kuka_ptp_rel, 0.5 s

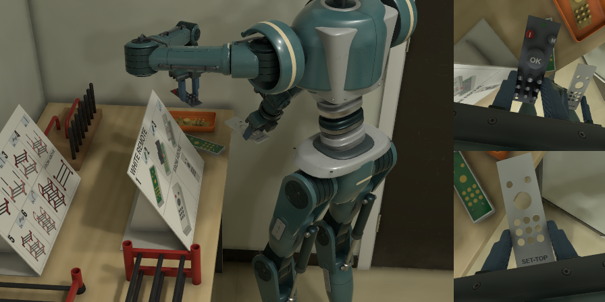R joints 41 11 -98 107 9 -94 96, 315 34 70, 51 2 -86, 5 -100 0, 51. L joints 88 49 -101 110 84 -79 61, 426 204 218, 0 0 -100, -1 -100 0, 35. Torso joints 484. Base. Camera -1093 1237 1272, 65 -51 -57, -61 -79 0

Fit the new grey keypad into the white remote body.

R: PTP_REL {A1 0.03, A2 0.02, A3 0.03, A4 0.09, A5 0.04, A6 -0.06, A7 -0.02}
R: GRIP(41.4)
L: PTP_REL {A1 -12.83, A2 -10.39, A3 -4.35, A4 -9.94, A5 -11.24, A6 10.55, A7 21.17}
L: GRIP(31.7)
